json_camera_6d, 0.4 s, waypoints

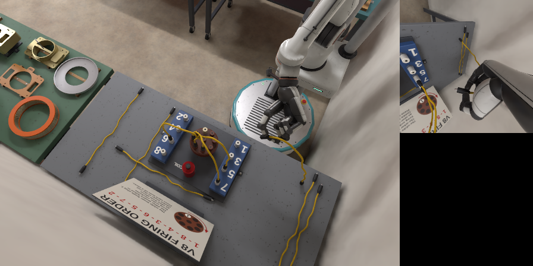R 236 21 864, -62 78 8, 77 59 25, 0, tips 24 51 154, 26 80 156, 9 64 88, -15 61 79, -32 59 72. Base. Camera 1129, -1 -37 -93
{"arm": {"position": [0.236, 0.021, 0.864], "rotation": [-0.147, -0.215, 0.965, 0.770, 0.588, 0.248], "gripper": 0.000, "thumb": [0.024, 0.051, 0.154], "index": [0.026, 0.080, 0.156], "middle": [0.009, 0.064, 0.088], "ring": [-0.015, 0.061, 0.079], "little": [-0.032, 0.059, 0.072]}, "base": [0.000, 0.000, 0.000]}

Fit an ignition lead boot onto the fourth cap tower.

{"arm": {"position": [0.112, 0.012, 0.958], "rotation": [0.204, -0.060, 0.977, 0.792, 0.597, -0.129], "gripper": 0.000, "thumb": [0.027, 0.066, 0.147], "index": [0.029, 0.065, 0.148], "middle": [0.009, 0.065, 0.089], "ring": [-0.014, 0.061, 0.079], "little": [-0.030, 0.059, 0.072]}, "base": [0.000, 0.000, 0.000]}
